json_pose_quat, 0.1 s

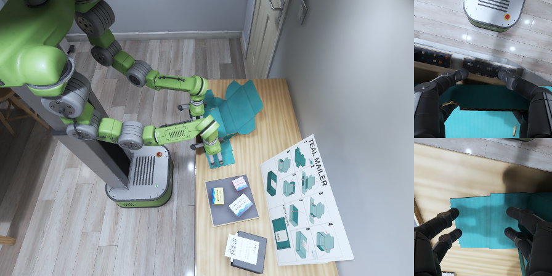R 541 -202 881, 13 3 -99, -20 98 0, 70, tips 19 -43 147, 18 43 146, -18 43 146, -18 -43 146. L 454 4 869, -7 -2 -100, -20 98 0, 44, tips 19 30 146, 18 -30 146, -18 -30 147, -18 30 146. Base. Camera 495 -696 1867, 1 51 -86, 100 -3 -1
{"right": {"position": [0.541, -0.202, 0.881], "rotation": [0.068, -0.100, 0.993, 0.008], "gripper": 0.070, "thumb": [0.019, -0.043, 0.147], "index": [0.018, 0.043, 0.146], "middle": [-0.018, 0.043, 0.146], "ring": [-0.018, -0.043, 0.146]}, "left": {"position": [0.454, 0.004, 0.869], "rotation": [0.038, 0.099, -0.994, 0.005], "gripper": 0.044, "thumb": [0.019, 0.030, 0.146], "index": [0.018, -0.030, 0.146], "middle": [-0.018, -0.030, 0.147], "ring": [-0.018, 0.030, 0.146]}, "base": [0.000, 0.000, 0.000]}

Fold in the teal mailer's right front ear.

{"right": {"position": [0.552, -0.173, 0.881], "rotation": [0.070, -0.100, 0.993, 0.008], "gripper": 0.071, "thumb": [0.019, -0.044, 0.147]}, "left": {"position": [0.452, 0.005, 0.857], "rotation": [0.050, 0.097, -0.994, 0.005], "middle": [-0.018, -0.038, 0.149], "ring": [-0.018, 0.030, 0.148]}}
